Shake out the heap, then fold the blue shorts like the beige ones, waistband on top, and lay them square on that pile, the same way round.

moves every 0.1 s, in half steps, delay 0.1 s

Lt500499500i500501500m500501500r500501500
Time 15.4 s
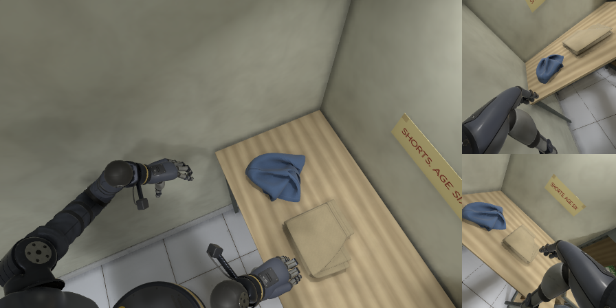C562 R507714273500600500587500550096t515488623i521606624m504606625r487607622l472604602e497697186 L435736343500600500413500450096t515512623i521394624m504394625r487393622l472396602e364749341

L505502502501502498500t500491501i500509501m500509500r500509500l500507504
L516504509501506498500t500489501i500513501m500512500r500512500l500509505e492492508
L528508517502510496500t500485501i500514501m500512500r500512500l501509504e482482516
L539510526502514495500t500497500i500501500m500501500l501505502e474472524
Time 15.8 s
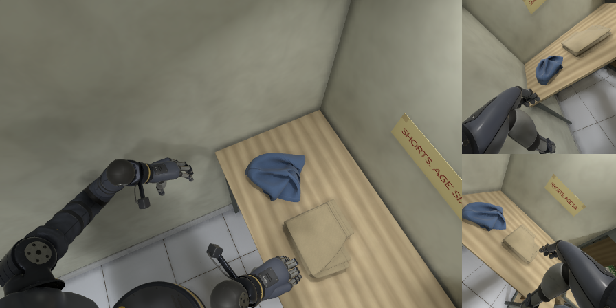C562 R507714273500600500587500550096t515488623i521606624m504606625r487607622l472604602e497697186 L437736345501600501412501453083t515503624i521405625m504403625r487403622l472403606e363748342

L550514531501520492500t500488501i500505501m500503500r500507500l500505502e483478519
L499500502499500497500t500497500i500503500m500504500r500504500l500504502
L500506500i500503500m500505500r500503500
Li500501499m500505500r500501500
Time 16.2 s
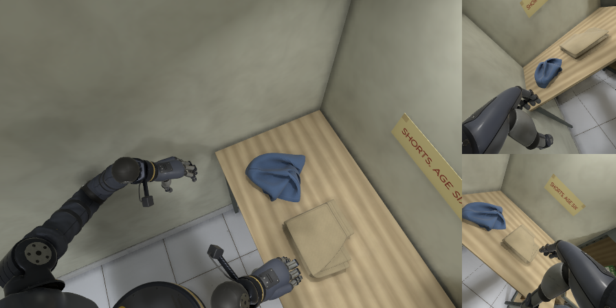C562 R507714272500600500587500550096t515488623i521606624m504606625r487607622l472604602e497697186 L440737345502600500410502456069t515494625i521411626m504408625r488410622l472409608e362746344

Lt500491500i500502500m500502500
R499500502 Lt501478498i500510500m500505499
Lt500501500i500501500m500501500
L503500503
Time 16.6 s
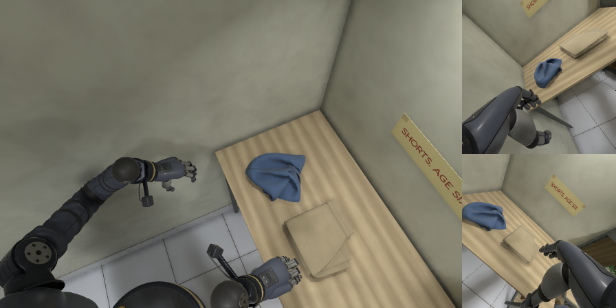C562 R507714272500600500587500550096t515488623i521606624m504606625r487607622l472604602e497697186 L440737345502600500410502456052t516482624i521416626m504413625r488411622l473410609e362747343

L514500513499502497500
L531502525499504493500e521506492
L549504537498506490500i500499500e530514487
L562506547499506487500e540514483
